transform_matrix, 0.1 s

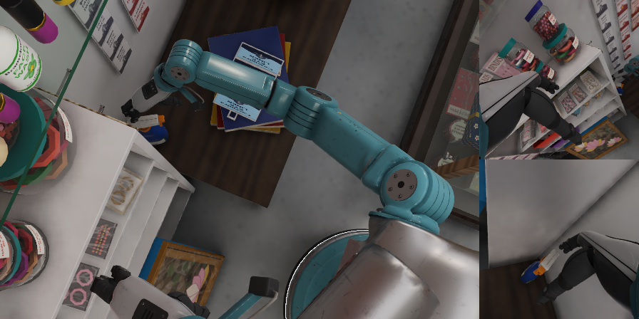R 725 -263 268, -6 4 -100, 77 64 -2, 96, tips 15 -12 123, 21 105 124, 4 106 125. L 493 36 852, 0 0 -100, -100 0 0, 96, tips 15 12 123, 21 -106 124, 4 -106 125. Camera 431 -71 1525, 5 -12 -99, -92 -38 0
right matrix: -0.641 0.765 -0.055 0.725 0.764 0.644 0.038 -0.263 0.065 -0.018 -0.998 0.268; gripper: 0.096; thumb: 0.015 -0.012 0.123; index: 0.021 0.105 0.124; middle: 0.004 0.106 0.125
left matrix: 0.000 -1.000 0.002 0.493 -1.000 0.000 0.000 0.036 0.000 -0.002 -1.000 0.852; gripper: 0.096; thumb: 0.015 0.012 0.123; index: 0.021 -0.106 0.124; middle: 0.004 -0.106 0.125

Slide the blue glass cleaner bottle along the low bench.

right matrix: -0.557 0.830 -0.034 0.739 0.820 0.555 0.141 -0.252 0.136 0.051 -0.989 0.265; thumb: 0.015 -0.011 0.124; index: 0.021 0.106 0.124
